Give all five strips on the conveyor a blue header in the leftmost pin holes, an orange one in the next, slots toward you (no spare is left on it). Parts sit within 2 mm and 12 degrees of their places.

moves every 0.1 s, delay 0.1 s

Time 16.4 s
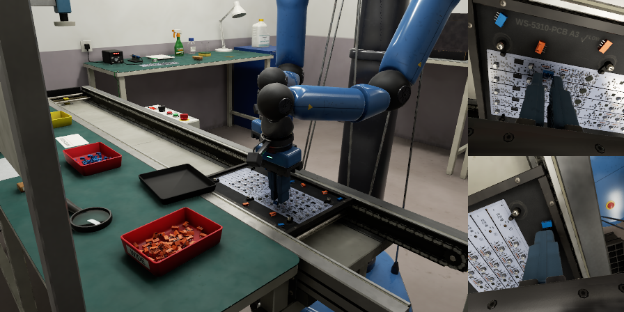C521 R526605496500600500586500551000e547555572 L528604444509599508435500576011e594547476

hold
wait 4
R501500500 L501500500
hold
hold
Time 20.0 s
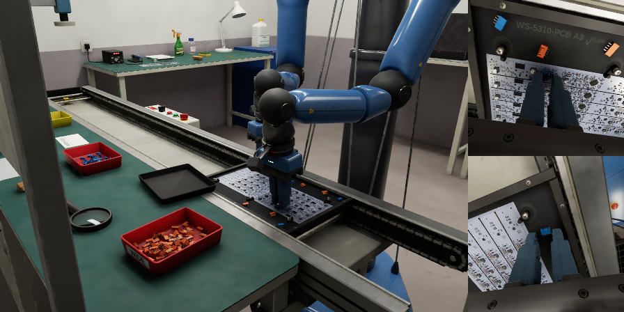C521 R523605495499600500586501551018e547555571 L529606443509599508435500576011e594547476

L500500500
L500499500
L500498501
L499498501
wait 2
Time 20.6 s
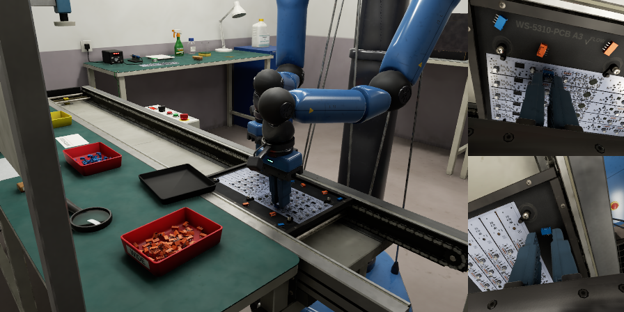C521 R523605495499600500586501551018e547555571 L528606444509599508435500576011e594547476

L500500499
L500501499
hold
L501501500
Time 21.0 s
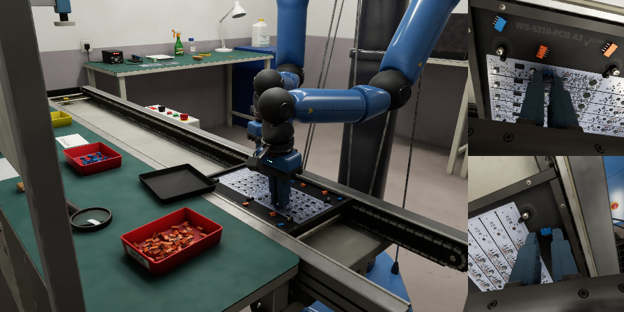C521 R523605495499600500586501551018e547555571 L528606443509599508435500576011e594547476

L501501500
L500502500
hold
hold
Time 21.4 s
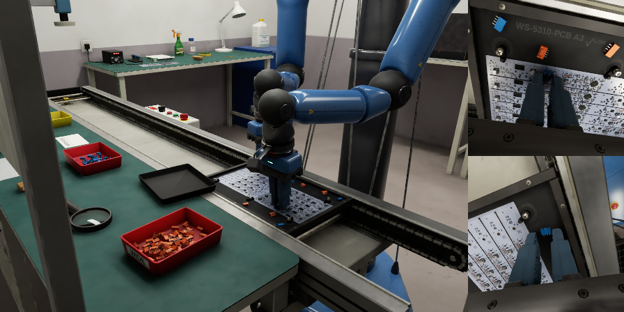C521 R523605495499600500586501551018e547555571 L528607443509599508435500576011e594547476

hold
R500501500
R500502501
R500504501500501500500
R500505501
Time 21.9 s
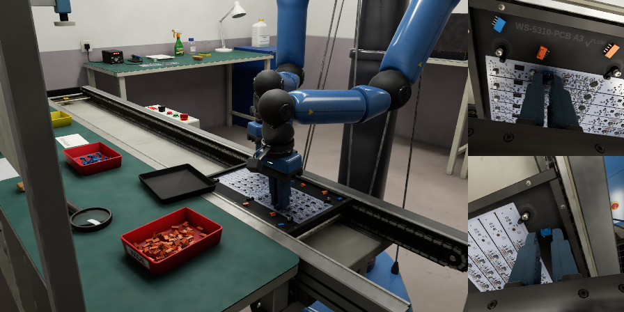C521 R523606495499600500586501551018e547555571 L528607443509599508435500576011e594547476

R500504500500501499500
R500503500500501499482 L500500500500500500510
L500500500500500500505
hold
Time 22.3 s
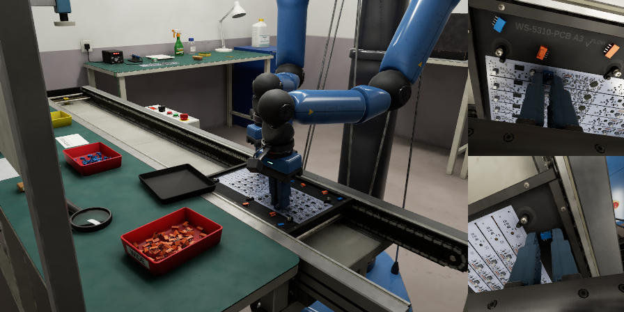C521 R523608495500600500587500550018e548555571 L528607443509599508435500576011e594547476

hold
hold
hold
hold
R501499500 L501498501
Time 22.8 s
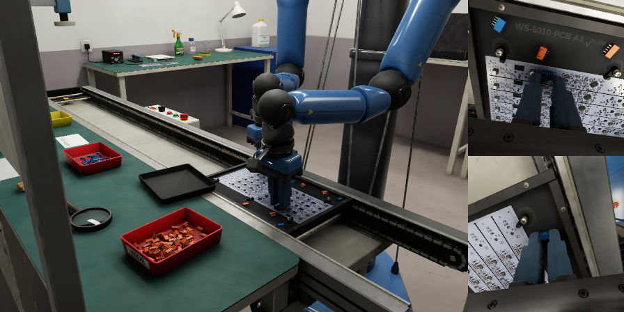C521 R523608495500600500587500550011e548555571 L528607443509599508435500576016e594547476

R501498500 L501496501
R500497500 L500493500500499500500
R500495500 L500489501500496500503
R500492500499501500500 L500487503500487501500
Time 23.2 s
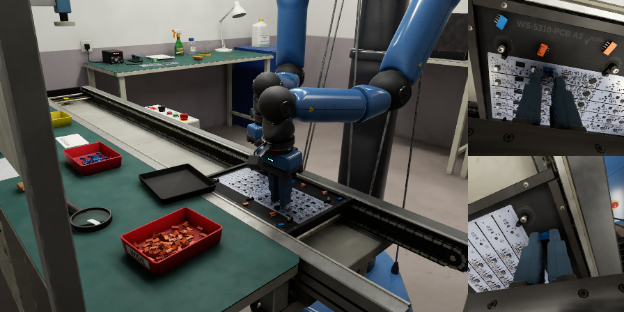C521 R523607495500600500587500550011e548555571 L528604443509599508434500575016e594547476

R500489500499503500500 L501489505501475501500
R500489499499508499500 L501493507502463500500
R500490497498513497500 L501497509503454499500
R500493496496520495500 L501499510504450498500
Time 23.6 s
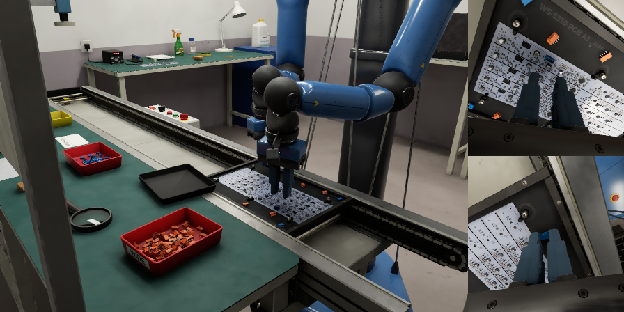C521 R523603495501600498591500542011e548555571 L529600446504599513408498539019e596548476

R500495494495527493500 L501499510505449498500
R501497494495531492500 L501499511506449497500
R501498494495533490500 L501499511507450496500
R501499494496533489500 L502499511508450494500
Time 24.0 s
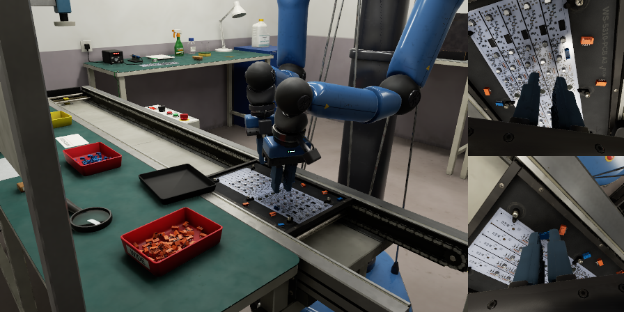C521 R523601492510599489600490502011e549555571 L529600451494598520407502464019e601550478

R501499493497533488500 L501498510509450494500
R501499493498533487500 L501499510510450493500
R500499493499533486500 L501499510512451492500
R500498494500532485500 L501499510513451491500
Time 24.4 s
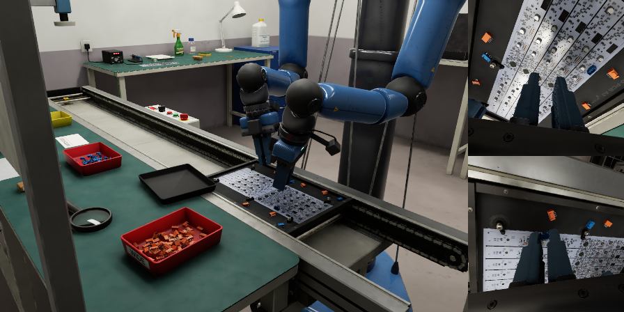C521 R524600489520595477584472454011e550555572 L529599455486595527458519411019e605552480

R500498493500532485500 L501499510514451491500
R501498493501531484500 L501499510515452490500
R501499493502530482500 L502499510516453489500
R500499493503530481500 L501499510517453488500
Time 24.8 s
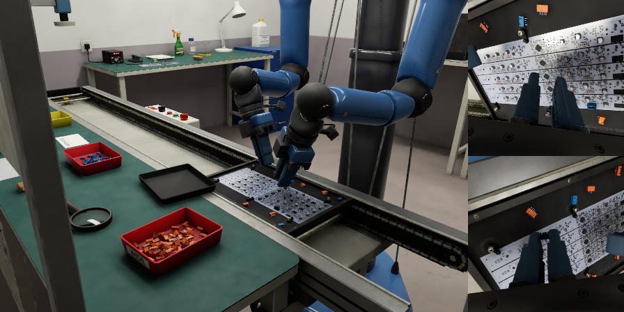C521 R524600486529590467545456422011e551555572 L530599459477591534530539413019e610553482

R500498493503530481500 L501499510518454487500
R501498494504529480500 L501499510520455486500
R501499494505528479500 L501499511521455485500
R500499493506527478500 L501499511521456484500
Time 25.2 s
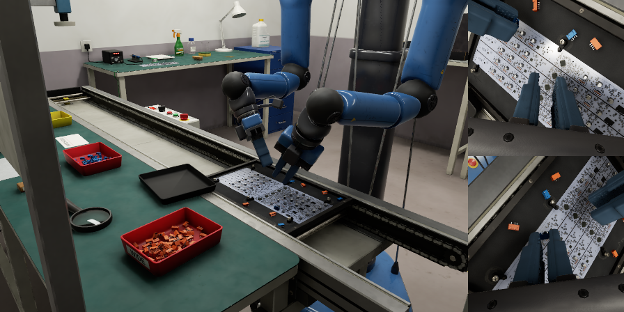C521 R524599483539581455486457411011e552555571 L530599465468585541587544476019e615555485

R501499493506527477500 L501499510522457484500
R501498493507526477500 L501499510523458484500
R501498494508524477500 L500498510523460483500
R500499495507520479500 L498499512519468485500
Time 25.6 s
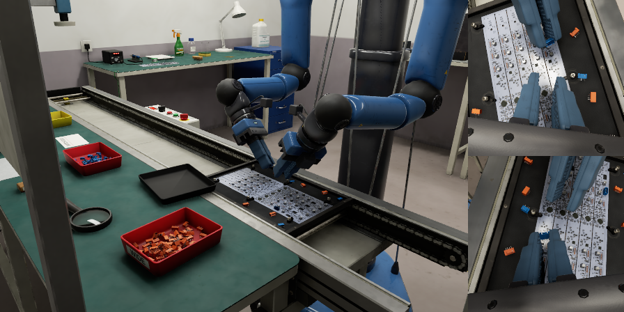C521 R524599480545572447445476420011e552555570 L531598469461580546590522538019e618555487

R500499496506517482500 L496499512515477489500
R500499497504512487500 L495500510509487494500
R500499498503507492500 L495500507503495498500
R500500499
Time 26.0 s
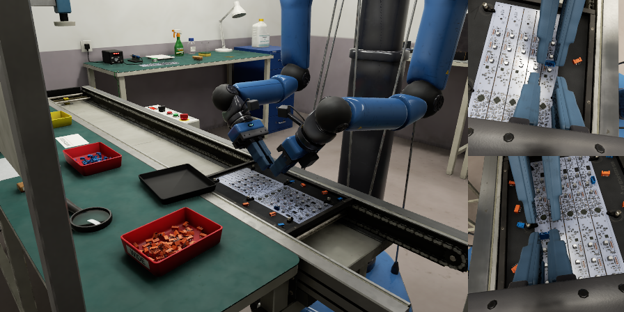C521 R524598478550565442425498433011e552555569 L529598473458576549576500565019e620555488

hold
R500500500500500500500 L500500500500500500500
hold
L500500501
hold
L499501502
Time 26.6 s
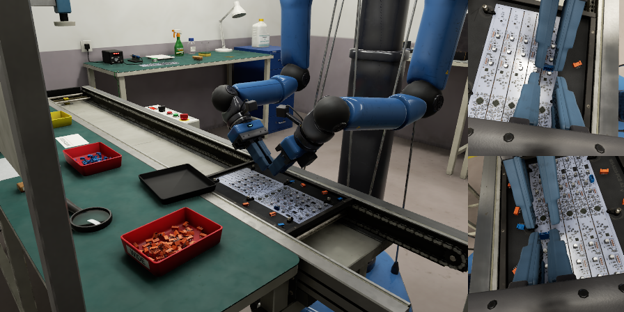C521 R524598478550564442424500435011e552555568 L528598474458576549576500565019e620555488

L498502503
L497502503
L497501503
L498501502500499501481
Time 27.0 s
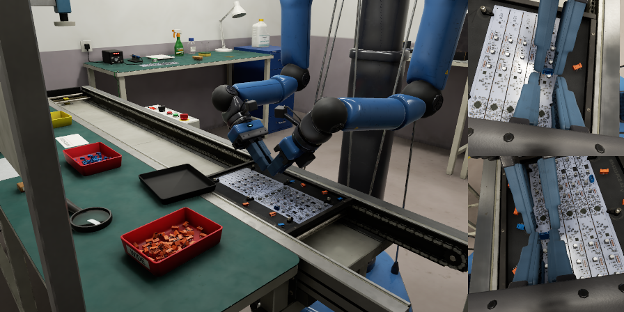C521 R524598478550564442424500435011e552555568 L527599475458576549576500565019e620555488

hold
L500500500500500500500
L500499500
hold
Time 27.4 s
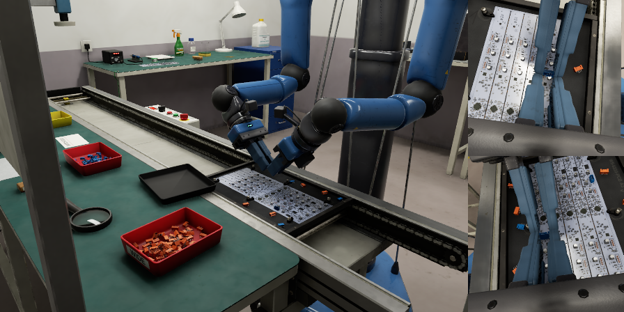C521 R524598478550564442424500435011e552555568 L527599475457576549575500566011e620555489

hold
R500500500500500500510
R501500500500500500505
hold
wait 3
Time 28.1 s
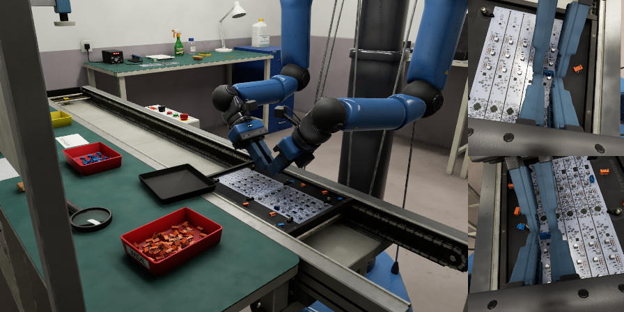C521 R524598478550564442424500435016e552555569 L527599475457576549575500566011e620555489

hold
R499499500 L501500499499501501500
R499498501 L503500496498504502500
R499497502499498502500 L504500493492512506500
R499497503498496505500 L504500491486522510500
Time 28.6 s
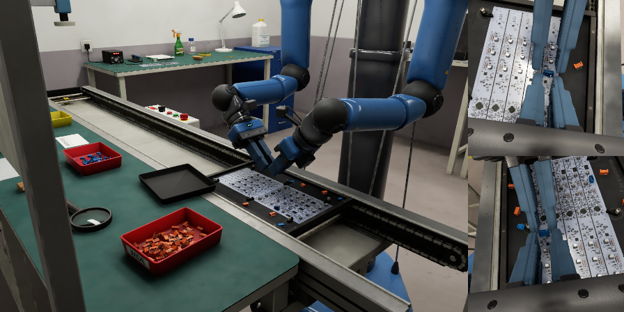C521 R524598479550565442425499434016e552555569 L528599474458577548581507559011e620555488

R499498503496492510500 L503501491481531513500
R501498503495487514484 L502501491477538516500
R503498503494482519500 L501500490477542517500
R503499502493478522500 L501500490478543516500
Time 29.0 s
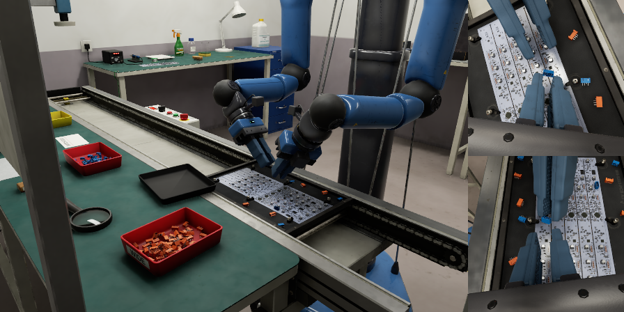C521 R524597480547569445437483424016e552555569 L529600470464582544593535511011e618555487

R504500502493476523500 L502501490478544515500
R504499502493475522500 L502501490479545515500
R504499502494474522500 L501501491480546514500
R504500501494473521500 L501501491481546513500
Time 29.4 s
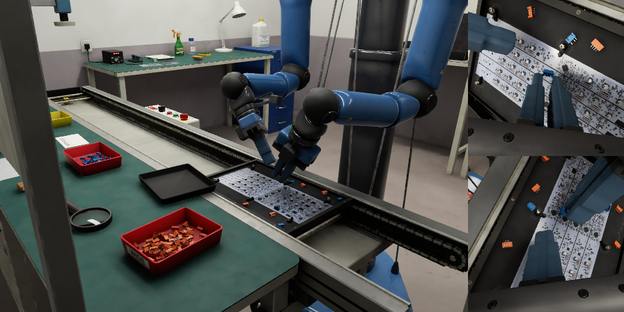C521 R526597481540579454479459411000e552555571 L530600466472588538566546441011e615554485

R504500502495472520500 L501500490483547512500
R504499502496472520500 L502500490484547511500
R504499502496471519500 L502500490485548510500
R504500502497470518500 L502501490486549510500
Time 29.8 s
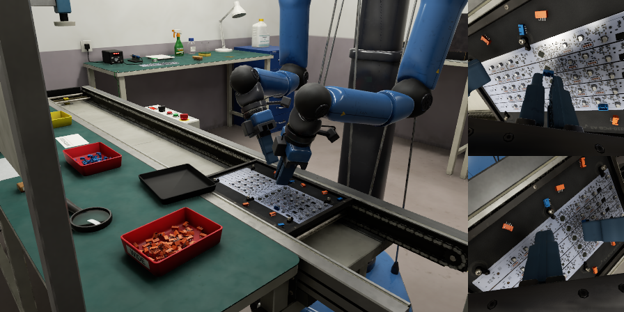C521 R528596481532587463531454417000e550555571 L530600461481593531501532405011e611554483

R504500502498470517500 L502501491487549509500
R504499502499470516500 L501500491488549508500
R504499501500469515500 L501500490489550507500
R504499501500469514500 L502501490490550506500
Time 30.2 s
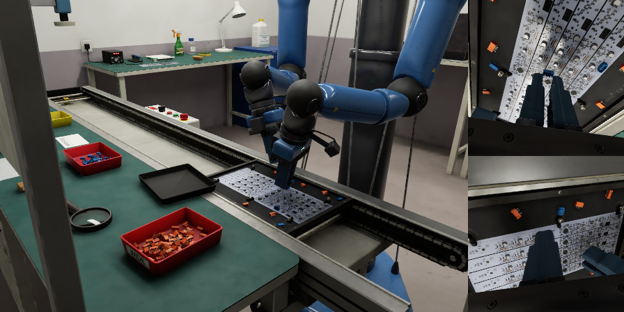C521 R529596482522594475579468448000e548555569 L531601456491597523425509435011e606552481

R504500502501468513500 L501501490491550505500
R505500502502468513500 L501500490493551504500
R505500502502467512500 L502500490494552503500
R504499502503467511500 L502500490495551502500
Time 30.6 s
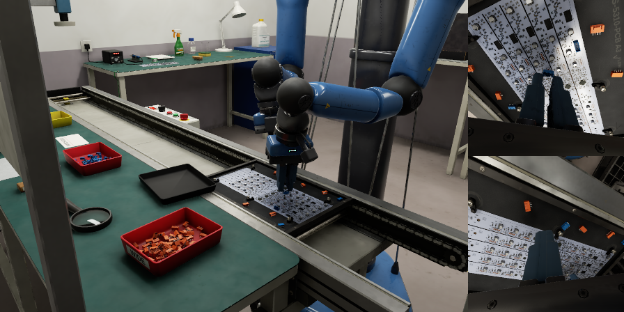C521 R531596483513598484598484486000e546556567 L531601452499599517400499495011e603551480

R504499502504467510500 L502502491496550501500
R504500502505468509500 L501502492498547501500
R503500502505472507500 L501505493499538500500
R502499501504477505500 L501507495499526500500
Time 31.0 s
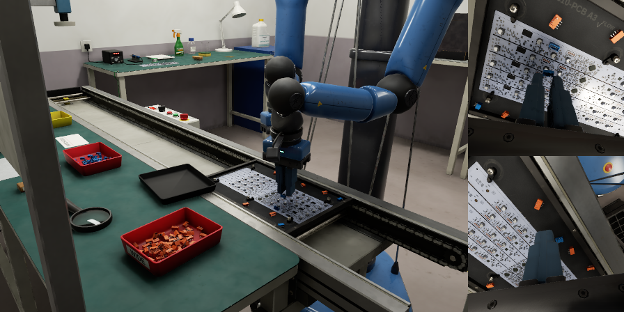C521 R533596484503600496592498538000e545556563 L532602448508599509426499567011e599550479

R502499501503484503500 L501508498500514500500
R502500501502490502500 L500506500
R501500500501495501500 L500503500
L500501500
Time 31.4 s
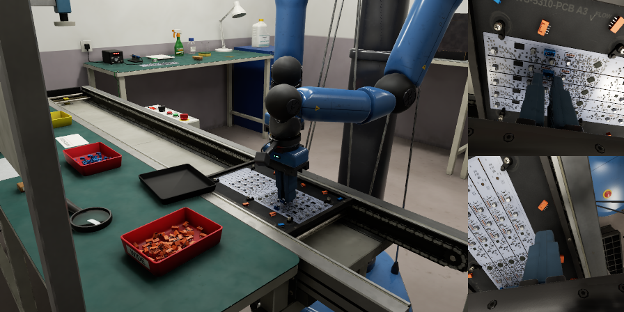C521 R534596484500600500584500554000e545556562 L532605448509599508435500576011e598550479

L500500500
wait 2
L500501499
L501502498
L501502499
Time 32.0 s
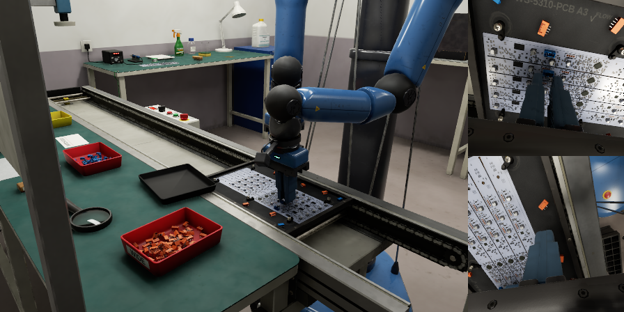C521 R534596484500600500584500554000e545556561 L532605448509599508435499576011e598550479

L501502500
hold
L501501500
L500501500
